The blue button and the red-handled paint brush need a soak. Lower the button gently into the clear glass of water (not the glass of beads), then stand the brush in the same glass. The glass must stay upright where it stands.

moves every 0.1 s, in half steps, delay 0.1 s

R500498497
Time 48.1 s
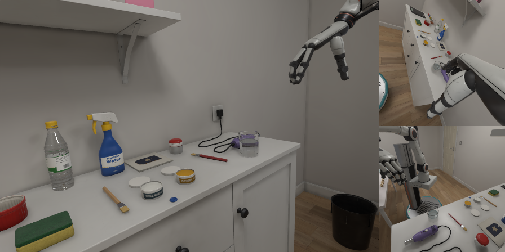C511 R621507447500600500401500512137t521485675i530648677m506649678r482650673l460647646e636447346

Ri499500500m500497500
Ri497500500m500473498r500485502l500497502
Ri494500500m501438479r501441491l502469509
Ri493500499m502423446r502416458l509424494
Rm503444439r503429424l511414454
Rm502477457r501468434l507445436
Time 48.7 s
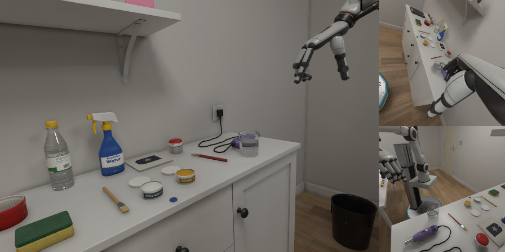C511 R621507447500600500401500512111t521484675i524647677m507585655r483589661l464609655e636447346

Rr501494465l501486451
Rm500498491r501500492l500502478
Ri499501500m500500493r501500497l501501492
R488504496497502498500t500506501i499496500m500500495l501500495
R474510491489506495500t500511501i500490500
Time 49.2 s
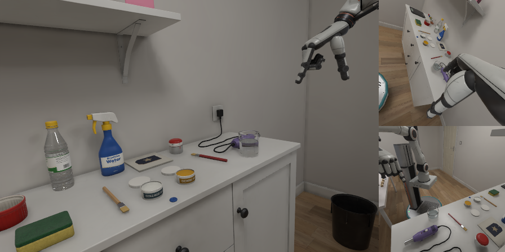C511 R621507447500600500401500512097t521484675i522643678m509561607r486557595l470555587e636447346

R458518487480510490500t500514501i500488500
R446522483475514487500t500513500i500489500
R438524480475518484500t500512500i500488500
R436524476474520481500t500513500i500488500
R434524475476520482500t500513500i500489500
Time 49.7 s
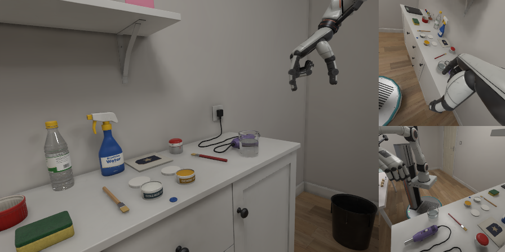C511 R610512442509598481403513521070t522503676i521626678m509562606r486557593l470555585e632448349

R434522475478520482500t500512500i500488495
R433522474480522480500t500510499i500488489
R433522474482522477500t500509493i501488481
R431524472485522477500t500510485i502490483
R431522472488524476500t500507485i502490490
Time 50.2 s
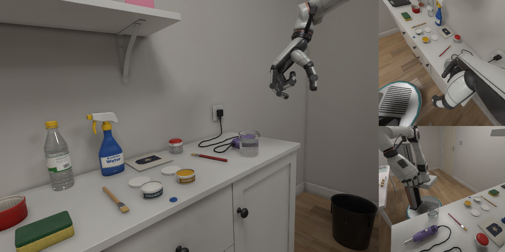C511 R593518435521588457414538535041t522521675i522605666m509562606r486557593l470555585e625450352

R432522471489524475500t500503492i501497497
R431522470492524474500t501506492i500496500
R431522470496526475500t501505494i500498500
R432524468498526476500
R430524467500526476500t501502498
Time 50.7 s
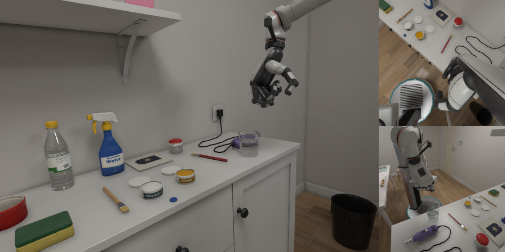C511 R574524427530576442436561548025t523533657i524596657m509562606r486557593l470555585e616451354

R430524467503526475500t501502499
R430524467506526475500t501502500
R431526465509526474500t500502500
R430524464512526477500t500504499i500497499m500500498r500501499l501500499
R431524462515526479500t500503500i500499500m501500500r500500501l501500500
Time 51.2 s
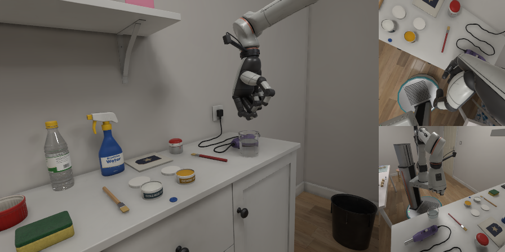C511 R555531418532570436467571562022t524535655i524596657m509562606r486557593l470555585e606454353

R431526462518526481500t500502499i500498499m500500499r500501500
R431526462520526482500t500501500i500501500m500500501r500500501
R432522461522526484500
R432522461525524486500t500500501
R433522459525524489500
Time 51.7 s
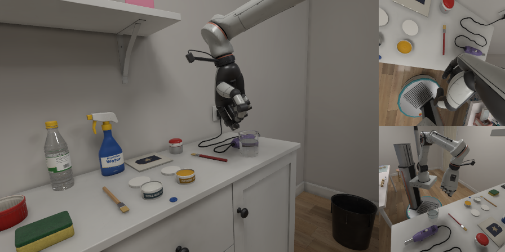C511 R536539408530575441498563578018t524539654i524595656m509562605r486557594l470555585e596456349

R435520460526524492500
R435520460529522494500
R434518458531522498500
R437518457532520501500
R437522457530520502500
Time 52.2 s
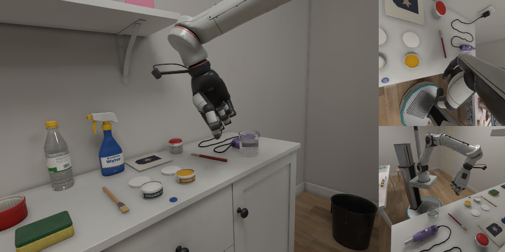C511 R517545399525586456521539590019t524539655i524595656m509562605r486557594l470555585e586458342

R438528455531520505500
R437532454531518508500
R438536453532516511500
R439542451531516512500
R443548449531514515500
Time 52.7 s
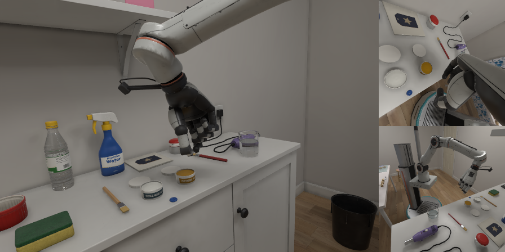C511 R499554388515597481536513592019t524538655i524595656m509562605r486557594l470555585e577462334

R446556449527512517500
R459554458521508515500
R477544474512504511500
R492528487505502506500
hold
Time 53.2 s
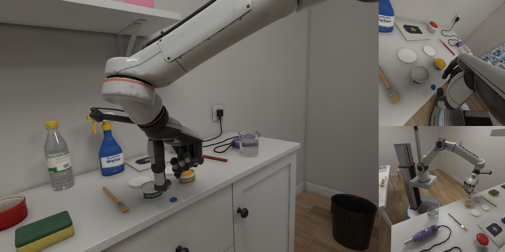C511 R485568378503600502544497590019t524538655i524595656m509562605r486557594l470555585e569467326

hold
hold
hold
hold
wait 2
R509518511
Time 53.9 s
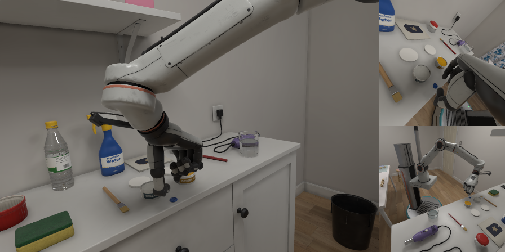C511 R485570377502600503544497590019t524538655i524595656m509562605r486557594l470555585e569467326

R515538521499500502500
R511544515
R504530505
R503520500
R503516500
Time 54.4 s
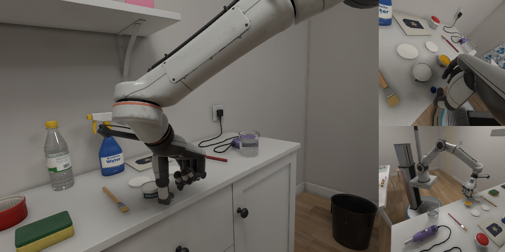C511 R487578380501600502544498590019t524538655i524595656m509562605r486557594l470555585e568469328

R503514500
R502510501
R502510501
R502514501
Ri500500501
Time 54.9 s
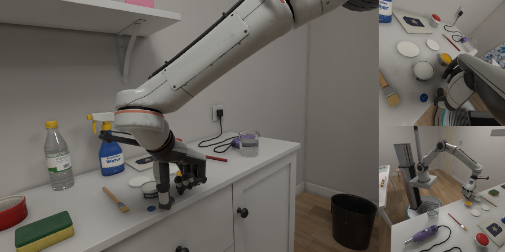C511 R487580380500600502544498590019t523539654i524595655m509562605r486557594l470555585e567469328

R503512500
Rt502500501i500500502
hold
R503510500
R501492498i499500502
R496472495500504497500
R484472488501516498500
R474486481500526500500t499500500i500500499
R466502475498532499500
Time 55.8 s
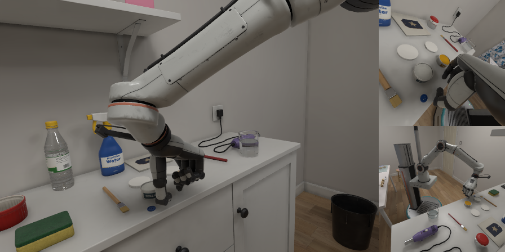C511 R485576379501600503549497587019t525538655i524595658m509562605r486557594l470555585e566471327

R463504473498534499500
R464504474501534498500
R468504477500532500500
R475504480500524500500
R483504485500516500500
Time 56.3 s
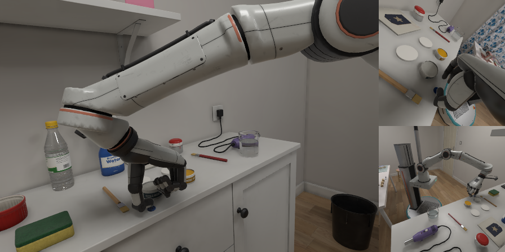C511 R476577372503600502573496568019t524539655i524595657m509562605r486557594l470555585e553489328

hold
R498500499497502500500
hold
hold
R497502498500500503500
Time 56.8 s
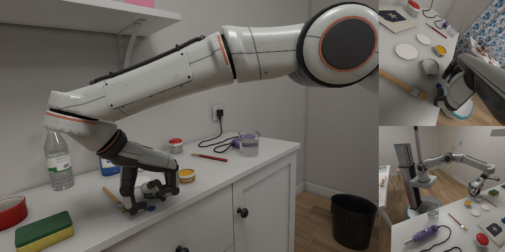C511 R473578371503600502578496563019t524539655i524595657m509562605r486557594l470555585e549496328

R495508496499500504500
R498510496
R500506500
R500502500
hold
